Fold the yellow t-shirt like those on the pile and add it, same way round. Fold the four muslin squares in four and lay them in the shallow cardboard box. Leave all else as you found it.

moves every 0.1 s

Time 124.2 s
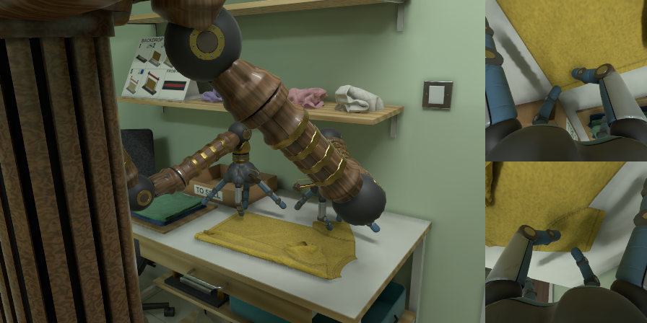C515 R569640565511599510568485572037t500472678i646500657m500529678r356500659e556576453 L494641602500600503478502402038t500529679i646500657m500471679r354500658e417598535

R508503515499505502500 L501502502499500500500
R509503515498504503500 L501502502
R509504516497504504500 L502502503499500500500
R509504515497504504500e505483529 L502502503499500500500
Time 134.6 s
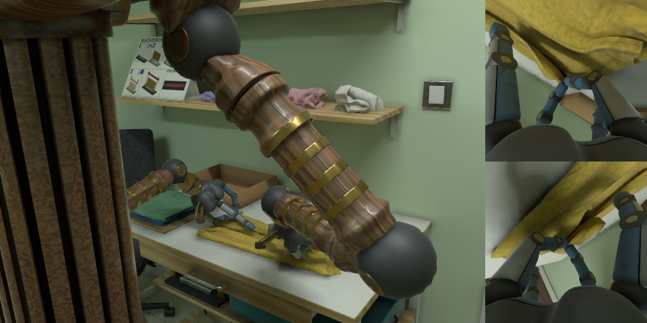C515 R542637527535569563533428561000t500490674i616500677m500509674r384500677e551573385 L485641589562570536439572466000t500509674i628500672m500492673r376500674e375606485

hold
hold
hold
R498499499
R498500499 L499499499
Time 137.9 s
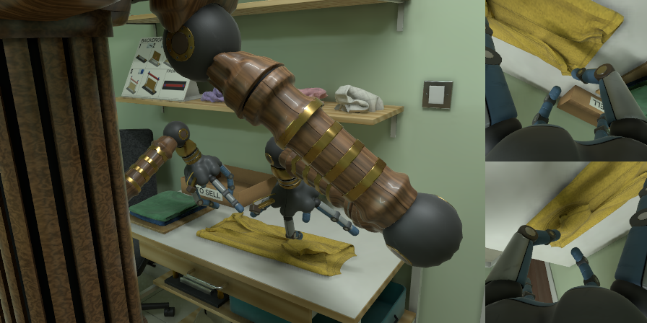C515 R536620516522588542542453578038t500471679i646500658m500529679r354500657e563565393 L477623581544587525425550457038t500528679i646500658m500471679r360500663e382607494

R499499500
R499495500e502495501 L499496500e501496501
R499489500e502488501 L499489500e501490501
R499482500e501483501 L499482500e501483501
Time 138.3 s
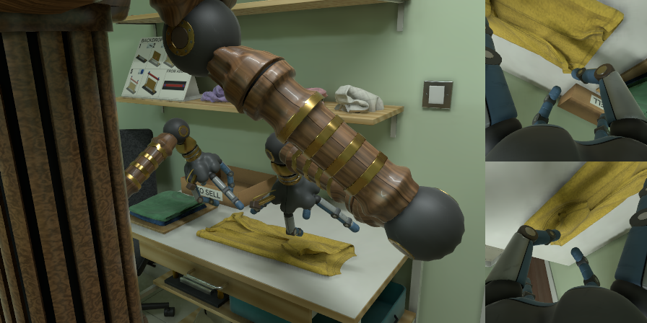C515 R536617516522588542542453578038t500471679i646500658m500529679r354500657e563562393 L477619581544587525425550457038t500528679i646500658m500471679r360500663e382605494

R498477500e500480501 L499477500e502480502
R498474500e501479501 L499474500e502479502
R499475500e501479501 L498475500e502479502
R499478500e501479501 L499478500e501480501
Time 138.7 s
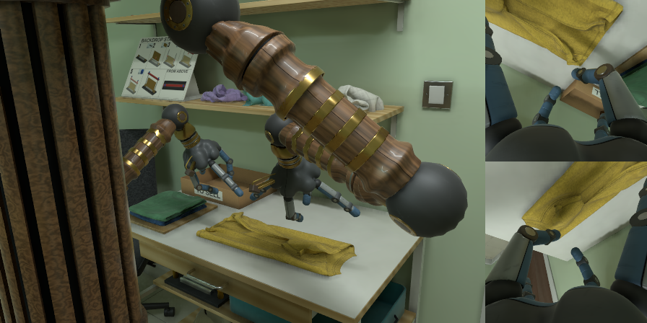C515 R536606516522588542542453578038t500471679i646500658m500529679r354500657e563553393 L477608581544587525425550457038t500528679i646500658m500471679r360500663e383596495

R498480500e500480500 L499480499e500480500
R498480500e500480500 L499480499e500480500
R498479500e500480500 L498480500e500480501
R499479500e500480500 L498479500e501480501
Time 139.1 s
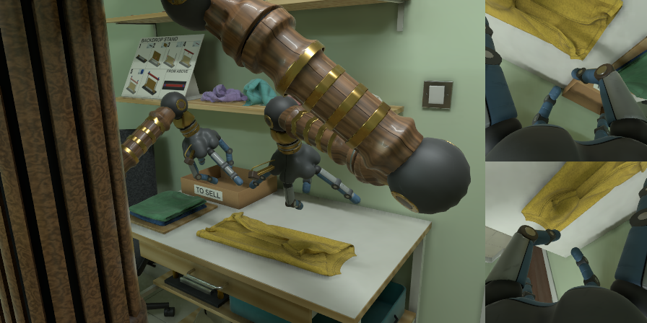C515 R536597516522588542542453578038t500471679i646500658m500529679r354500657e563544393 L477599581543587525425550457038t500528679i646500658m500471679r360500663e383587495

R499479500e500480500 L499479500e501480501
R499481499e500480500 L499482500e500480500
R498487499e499481499 L499488500e498480498
R498494500 L498494500
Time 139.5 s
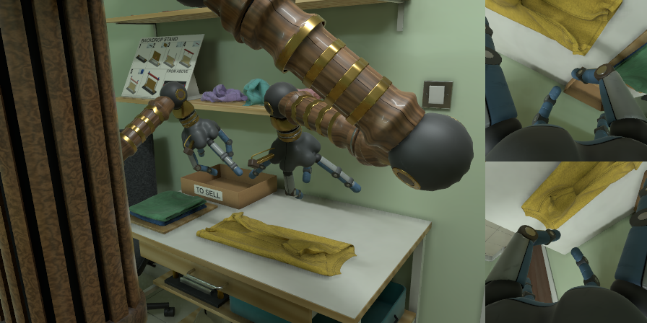C515 R536590516522588542542453578038t500471679i646500658m500529679r354500657e563535393 L477593581544587525425550457038t500528679i646500658m500471679r360500663e383578495

hold
hold
hold
hold
Lt500501500r494500495
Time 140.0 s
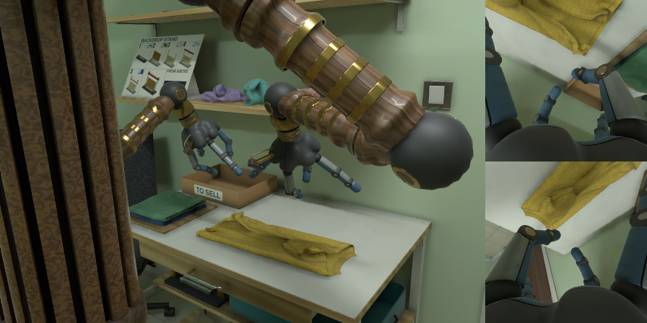C515 R536590516522588542542453578038t500471679i646500658m500529679r354500657e563535393 L477593581544587525425550457038t500528679i646500658m500471679r360500663e382577494

Lt500510503i496500503m500490503r498500498
Lt500535508i485500511m500465508r510500507
Lt500556506i473500517m500440505r524500515
Lt500558499i470500517m500437498r529500516
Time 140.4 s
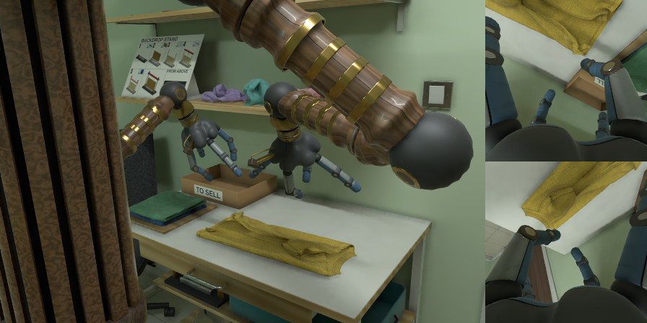C515 R536590516522588542542453578038t500471679i646500658m500529679r354500657e563535393 L477593581544587525425550457106t500564687i631500668m500438687r369500669e382577494

Lt500545493i478500511m500452492r522500510
hold
Lt500512496
hold
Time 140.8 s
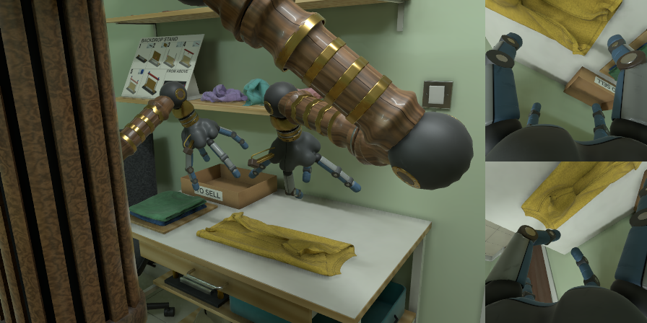C515 R536590516522588542542453578038t500471679i646500658m500529679r354500657e563535393 L477593581544587525425550457195t500608680i610500679m500392679r390500679e382577494

hold
hold
Rt500490503i496500503m500509503r504500503
Rt500465508i485500511m500534507r515500511 Lt500499500
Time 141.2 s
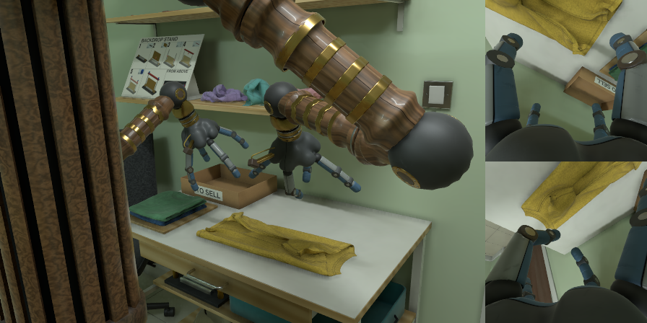C515 R536590516522588542542453578042t500469680i645500658m500531680r355500658e563535393 L477593581544587525425550457195t500610679i610500679m500391679r390500679e382577494

Rt500444505i473500517m500561504r527500517
Rt500438497i470500516m500563498r530500517
Rt500455493i478500511m500549493r522500511
Rt500478494
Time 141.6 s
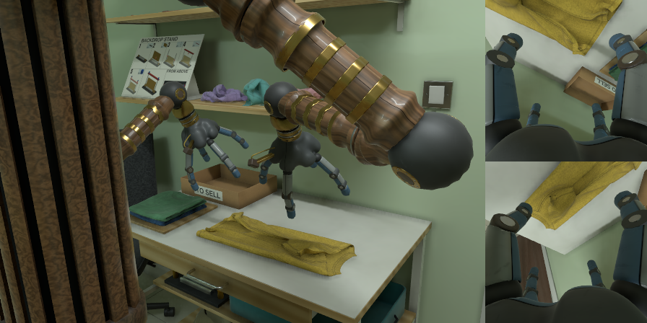C515 R536590516522588542542453578180t500399682i614500677m500599683r386500677e563535393 L477593581544587525425550457195t500609679i610500679m500391679r390500679e382577494

Rt500490497
hold
Rt500498499
Rt500502500i499500500m500499499r502500500 Lm500501500r501500500
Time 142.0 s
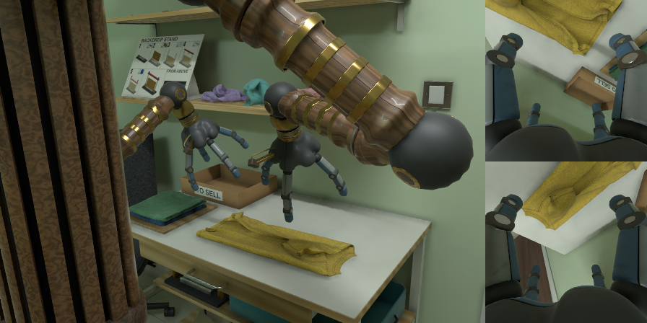C515 R536590516522588542542453578195t500390679i610500679m500610679r390500679e563535393 L477593581544587525425550457195t500609679i610500679m500391679r390500679e382577494

R499499500499499500500t500502500 L498500499t500499500i499500500
R500500501499497499500t500502500i498500500m500498500r502500500 L497501498500501501500t500498500i498500500m500502500r503500500
R500500502498495498500t500502501i497500501m500497501r503500501 L496502497t500498501i497500501m500503501r504500501
R499500503497493498500t500507502i489500503m500489503r511500503 L496503496501501501500t500492502i488500503m500512503r512500503
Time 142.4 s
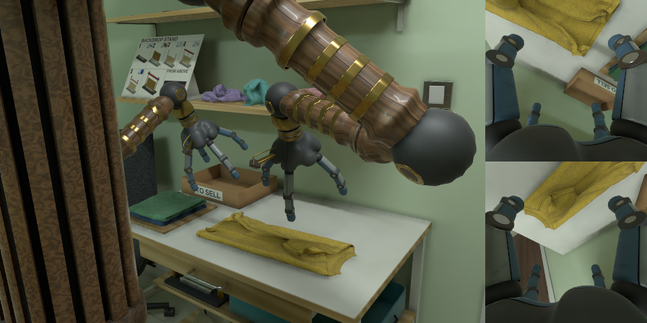C515 R537590517522589541538454580195t500393679i607500679m500607679r393500679e565533394 L476593580543587524424549458195t500608679i608500679m500393679r394500679e382577494

R499501504497493499500t500503500i497500500m500496500r504500500 L495504495501501502500t500496500i497500500m500504500r503500500
R499501504498493499500t500502499i498500499m500498499r502500499 L495504495500501502500t500498499i498500499m500502499r503500499
R498501504498493498500t500501499i500500498m500500498r500500498 L495504495500501502500t500500498i501500498m500500498
R498501505497493498500t500502499i498500499m500498499r502500499 L495504495501501502500t500498499i498500499m500502499r503500499
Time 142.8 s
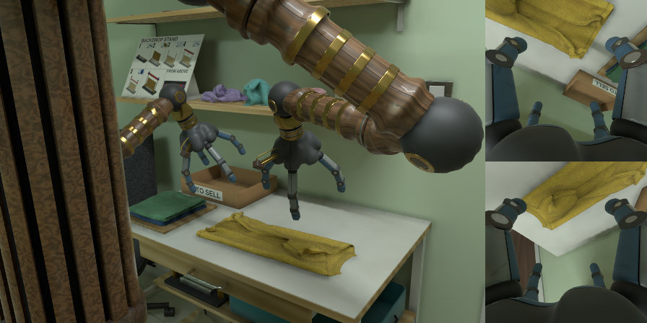C515 R537591519519590540527456586185t500397679i602500680m500601679r399500679e569530398 L474595578541588524422547460184t500603679i602500680m500399679r399500679e381577492

R497501506497493498500t500504500i497500500m500496500r503500500 L495504496501501502500t500496500i497500500m500503500
R497502506497493498500t500504500i496500500m500495500r505500500 L496504496501501502500t500495500i496500500m500504500r504500500
R497502506497493498500t500504500i496500500 L496504496500502502500t500496500i496500500m500504500r503500500
R497502506497493498500t500503500i496500500m500496500r504500500 L495504496500502502500t500497500i496500500m500504500r505500500
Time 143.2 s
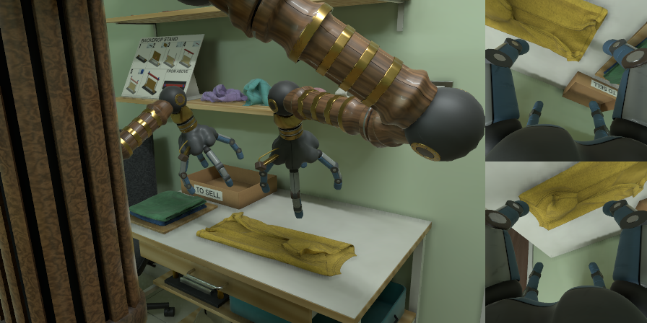C515 R536592521518591537516460590174t500402679i597500679m500596679r404500679e573527404 L473597576538589524419545462174t500597679i598500679m500403679r404500679e379577491

R497502507498493498500t500503500i496500500m500496500r504500500 L495504496501501502500t500497500i496500500m500504500
R496502507498492498500t500503500i496500500m500496500r505500500 L495504496501501502500t500497500i496500500m500504500r505500500
R496503507497493498500t500503500i496500500m500496500 L495504496t500497500i496500500m500504500
R496503508497493498500t500503500i496500500m500495500r505500500 L496505496500501502500t500497500i496500500m500504500r505500500
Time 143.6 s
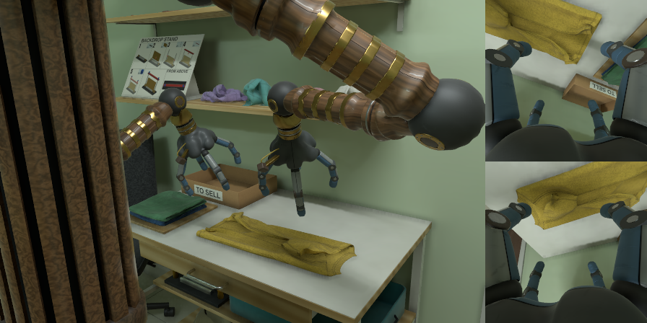C515 R535594525517592535505463593166t500406679i593500679m500592679r409500679e576525410 L471600574536590525417543464166t500593679i593500679m500408679r409500679e378576489

R496503508497493498500t500503500i496500500r504500500 L496505496501501502500t500497500i496500500m500505500
R495503508497493498500t500503500i496500500m500495500r505500500 L496505496501501502500t500497500i496500500m500505500r505500500
R495503509497493498500t500503500i496500500m500496500r504500500 L496505496500501502500t500497500i496500500m500505500r504500500
R495503509497493498500t500505500i496500500m500495500r505500500 L496505496500501502500t500495500i496500500m500505500r505500500
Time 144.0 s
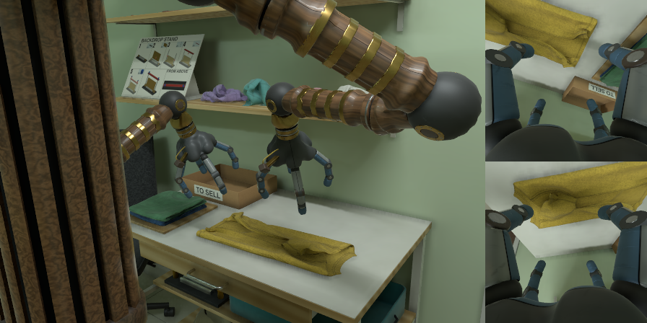C515 R533596528516593533493468594156t500410679i588500679m500586679r414500679e578523418 L470602573533591525415540465156t500590679i588500679m500414679r414500679e377576488

R494503509497493499500i496500500m500496500r504500500 L495505496501501502500i496500500m500504500r504500500
R495503509498493498500t500505500i496500500m500495500r505500500 L495505496501501502500t500495500i496500500m500505500r505500500
R495503509498493498500i496500500m500496500r504500500 L496505496500501502500i496500500m500504500r504500500
R495503509497493498500t500505500i496500500m500495500r505500500 L497505496500501502500t500495500i496500500m500505500r505500500
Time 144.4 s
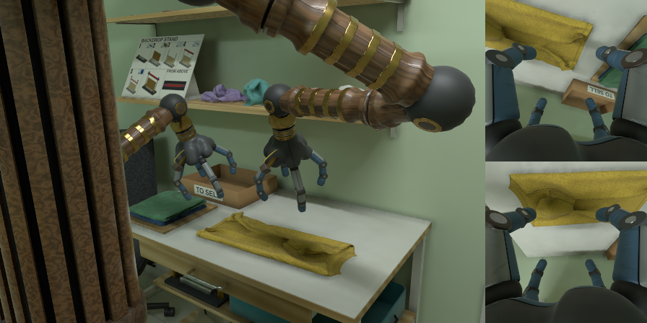C515 R531598532515594531482472594145t500416679i583500679m500581679r419500679e580521426 L469605571531592525413538467145t500584679i584500679m500419679r419500679e375576487

R495504510497493498500t500503500i496500500m500496500r504500500 L496505497501501502500t500497500i496500500m500504500r504500500
R494504510497493498500t500505500i496500500m500495500r505500500e504493520 L496505497501501502500t500495500i496500500m500505500r505500500
R494504510497492499500t500503500i495500500m500496500r504500500 L496505496500502502500t500497500i496500500m500504500r504500500
R494504510497491499500t500505500i495500500m500495500r505500500 L497505496t500495500i495500500m500505500r505500500
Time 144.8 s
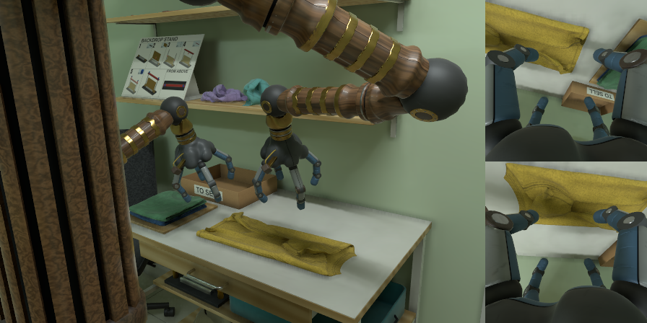C515 R529600537514595528470477593135t500421679i579500679m500576679r424500679e581518435 L468607569528593525412535469135t500579679i579500679m500424679r424500679e374575486

R494504511497490499500t500503500i495500500m500496500r504500500 L497505497500501501500t500497500i495500500m500504500r504500500
R494503512497489499500t500505500i495500500m500495500r505500500 L496505497500502502500t500495500i495500500m500505500r505500500
R493504512497488500500t500503500i495500500m500496500r504500500 L496505496500502502500t500495500i495500500m500504500r504500500
R492504514497487500500t500505500i495500500m500495500r505500500 L496505496500502502500i495500500m500505500r505500500
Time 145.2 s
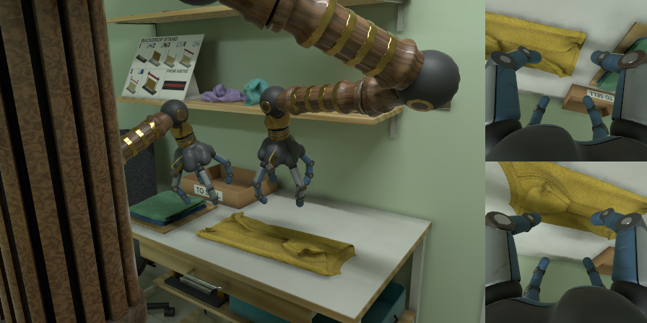C515 R527602542510596525454482587125t500426679i573500679m500571679r430500679e582515444 L466610568526593524410533471124t500573679i573500679m500429679r430500679e373575485

R492504515496487500500t500504500i495500500m500495500r504500500 L496505496500502502500t500495500i495500500m500505500r504500500
R490504515496487500500t500505500i495500500m500495500r505500500 L496505496500502502500t500495500i495500500m500505500r505500500
R489505516497487500500t500505500i495500500m500496500r504500500 L497505496500502502500t500495500i495500500m500504500r504500500
R490505517497488500500t500505500i495500500m500495500r505500500 L497505496499502502500t500495500i495500500m500505500r505500500
